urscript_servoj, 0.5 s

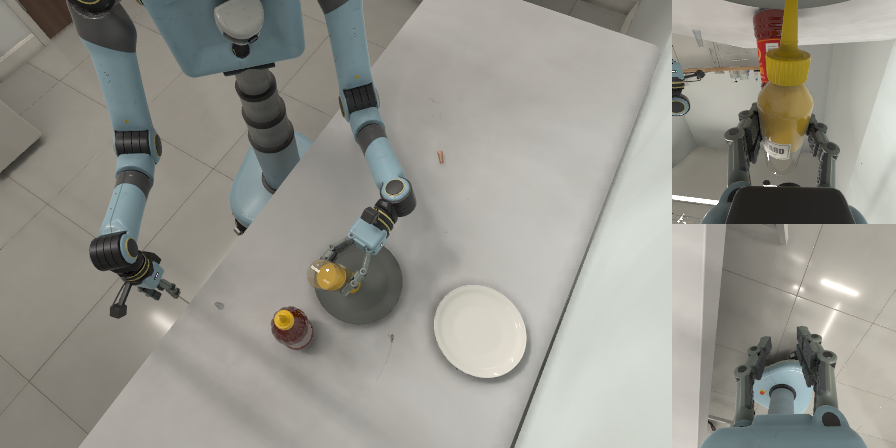R joints 30 11 83 11 -101 -157, 552 -319 715, 13 0 -99, -41 -91 -6, 34. L joints 29 3 80 77 -55 106, 667 88 892, 62 -78 -8, 79 61 8, 52. Torso joints 362. Camera 857 78 1612, -40 6 -92, 22 97 -3
servoj([0.5155, 0.1931, 1.4548, 0.1903, -1.7582, -2.7360]) # right
rq_move(170) # right
servoj([0.5058, 0.0602, 1.3895, 1.3459, -0.9626, 1.8532]) # left
rq_move(127) # left
set_torso([0.362])

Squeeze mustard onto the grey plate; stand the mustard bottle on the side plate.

servoj([0.5150, 0.1933, 1.4556, 0.1905, -1.7583, -2.7359]) # right
servoj([0.5055, 0.0603, 1.3912, 1.3456, -0.9628, 1.8540]) # left
rq_move(150) # left
